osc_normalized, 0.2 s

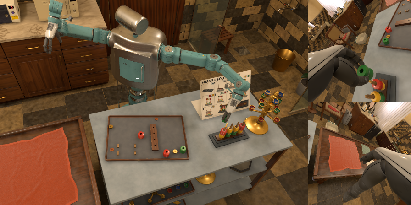R 444 -363 1315, 0 0 -100, 100 0 0, 96, tips 15 -12 123, 21 106 124, 4 106 125. L 324 725 1043, 1 -1 -100, -100 8 -1, 31, tips 15 -23 124, 25 -69 125, 6 -69 125. Base. Camera 1449 569 2281, -64 -18 -75, -35 94 7

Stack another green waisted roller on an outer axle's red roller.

[0.000, 0.000, 0.000, 0.000, 0.000, 0.000, -1.00, 0.000, 0.000, 0.000, 0.000, 0.000, 0.000, 0.000, 0.000, 0.000, -0.014, 0.111, -0.005, 0.003, -0.002, 0.062, 0.66, 0.000, 0.000, 0.000, 0.000, 0.000, 0.000, 0.000, 0.000, 0.000, 0.000, 0.000, 0.000]
